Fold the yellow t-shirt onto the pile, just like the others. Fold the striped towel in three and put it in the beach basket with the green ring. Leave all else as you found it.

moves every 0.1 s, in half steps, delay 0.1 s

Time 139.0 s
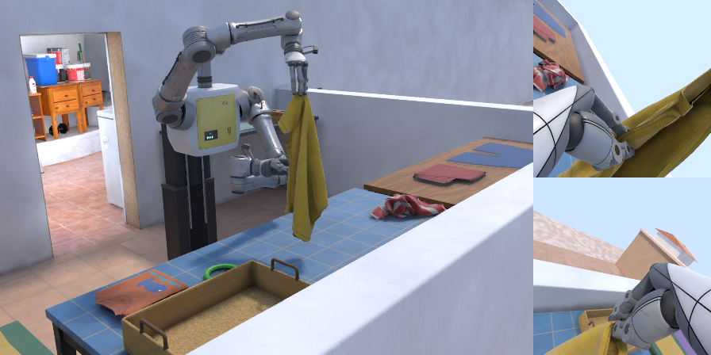C516 R528555693502596474507473404000t517541635i526554636m509555637r489551632e440516711 L522627700558505419419500441000t517456634i527445636m503450634r489450630e511651795

Rt505540479 Lt505462480
Rt505540479 Lt505463480
Rt505540479 Lt505463480
Rt505540479 Lt505463480
Rt505540479 Lt505463480
Rt505540479 Lt505463480
Rt505540479 Lt505463480
Rt505540479 Lt505463480
Rt505540479 Lt505463480
Rt505540479 Lt505463480
Rt505540479 Lt505463480
Rt505540479 Lt505463480
Rt505540479 Lt505463480
Rt505540479 L499498504t505463480
R498500501500496500500t505540479 L509494514508504498500t505463480
R497500499498492501500t505540479 L519488525515510493500t505463480e523514532
R497502499497488499500t505540479 L526484534518512492500t505463480e521524544
R497502499497488499500t505540479 L528486535518512492500t505463480e519524544
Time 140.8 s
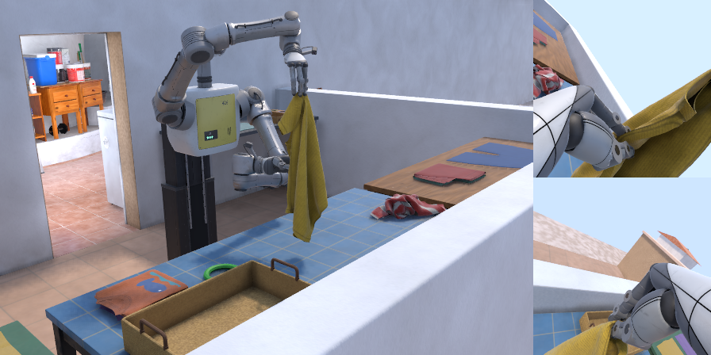C516 R528556692503596473511473404000t517541635i526554636m509555637r489551632e439516710 L524625703555510417416507446000t517456634i527445636m503450634r489450630e514653798

R497502497497488499500t505540479 L528484533518512492500t505463480e529514543
R499502496499488498500t505540479 L528482533518512492500t505463480e541502537
R499502496499488498500t505540479 L529482532518512492500t505463480
R499502496497488499500t505540479 L529480532518512492500t505463480
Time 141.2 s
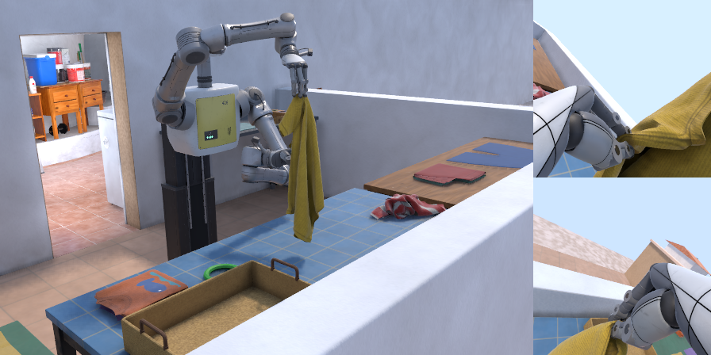C516 R528557691507596472519472406000t517541635i526554636m509555637r489551632e435516707 L530623710548519414413519455000t517456634i527445636m503450634r489450630e520656807

R497502497497488499500t505540479 L527478531518512490500t505463480
R497502497497488499500t505540479 L526476529518512490500t505463480
R497502497497488499500t505540479 L526474527520510491500t505463480e547478529
R497502497499488498500t505540479 L526474527520510491500t505463480e549474528
